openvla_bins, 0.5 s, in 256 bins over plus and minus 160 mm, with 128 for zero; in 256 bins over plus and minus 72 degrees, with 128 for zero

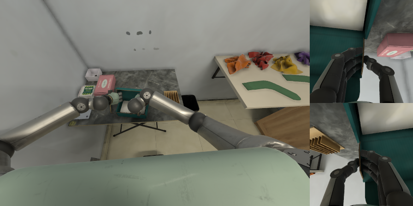R -70 -35 738, 11 -21 97, -99 -15 8, 0, tips 0 -9 145, 23 5 146, 0 6 146, -23 7 146. L -265 -53 745, 5 -23 97, -100 -5 4, 0, tips 0 12 144, 23 -4 145, 0 -3 146, -23 -3 146. Camera 752, 0 -55 -84

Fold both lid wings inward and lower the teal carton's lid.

125 142 126 142 129 126 1 128 124 131 128 129 129 128 129 128 128 130 129 125 143 128 142 129 126 0 128 131 130 128 127 128 128 126 129 128 126 129
